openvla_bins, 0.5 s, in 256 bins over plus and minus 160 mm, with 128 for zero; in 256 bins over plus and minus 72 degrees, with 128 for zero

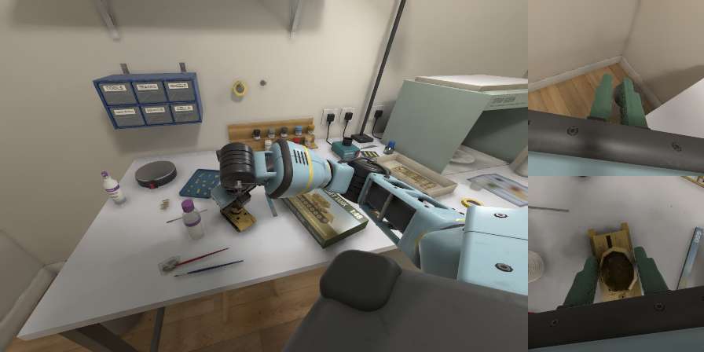R -90 77 550, -18 47 87, 73 -52 43, 44. L -476 193 187, -82 12 56, 43 -52 74, 11. Base. Head -45 35. Camera 447, 0 -82 -57

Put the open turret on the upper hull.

127 131 132 129 128 127 89 128 128 128 128 128 128 26 128 128 128 128 128
